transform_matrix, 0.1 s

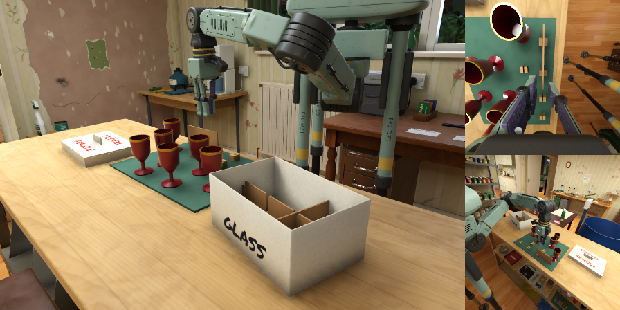R 401 -359 1003, 0 1 -100, -94 35 0, 21. Base. Camera 1253 134 1208, -85 -41 -34, -43 90 -3
matrix: -0.346 -0.938 -0.001 0.401 -0.938 0.346 0.008 -0.359 -0.008 0.004 -1.000 1.003; gripper: 0.021
base: 0.000 0.000 0.000

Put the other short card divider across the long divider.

matrix: -0.348 -0.937 0.002 0.397 -0.937 0.348 -0.002 -0.363 0.001 -0.003 -1.000 1.003
